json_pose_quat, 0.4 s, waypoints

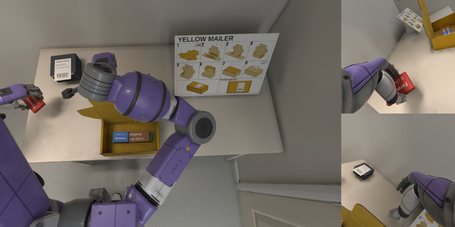R 498 -122 1132, 9 1 -100, 98 17 9, 57, tips 15 11 125, 21 82 126, 4 82 126, -12 83 122. L 500 243 934, 6 -6 -100, -66 75 -9, 50, tips 15 -15 124, 21 -80 125, 4 -80 125, -12 -79 121. Base. Camera 166 -308 1721, 32 -2 -95, -4 -100 1
{"right": {"position": [0.498, -0.122, 1.132], "rotation": [0.029, 0.643, 0.765, 0.033], "gripper": 0.057, "thumb": [0.015, 0.011, 0.125], "index": [0.021, 0.082, 0.126], "middle": [0.004, 0.082, 0.126], "ring": [-0.012, 0.083, 0.122]}, "left": {"position": [0.500, 0.243, 0.934], "rotation": [0.018, -0.353, 0.935, -0.039], "gripper": 0.050, "thumb": [0.015, -0.015, 0.124], "index": [0.021, -0.080, 0.125], "middle": [0.004, -0.080, 0.125], "ring": [-0.012, -0.079, 0.121]}, "base": [0.000, 0.000, 0.000]}

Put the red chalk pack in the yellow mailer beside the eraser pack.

{"right": {"rotation": [0.029, 0.643, 0.765, 0.032], "index": [0.021, 0.083, 0.126]}, "left": {"position": [0.499, 0.240, 0.938], "rotation": [0.018, -0.382, 0.923, -0.041], "gripper": 0.035, "thumb": [0.016, -0.050, 0.114], "index": [0.020, -0.060, 0.122], "middle": [0.005, -0.067, 0.123], "ring": [-0.012, -0.074, 0.121]}}
